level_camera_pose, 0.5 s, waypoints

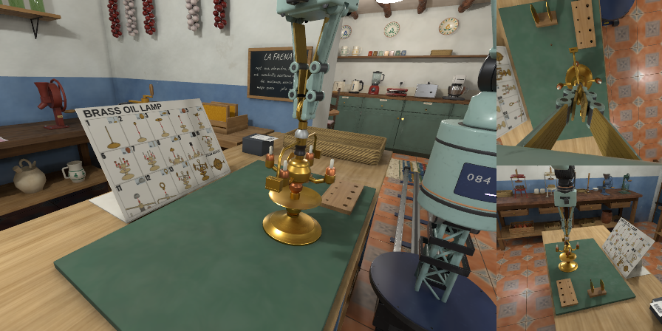R 115 58 491, 0 100 0, 64 0 -77, 7. Camera 355, 1 35 94, 100 -3 0
R529514373500600500564500423007

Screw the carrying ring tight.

R529514373500600500564500423048
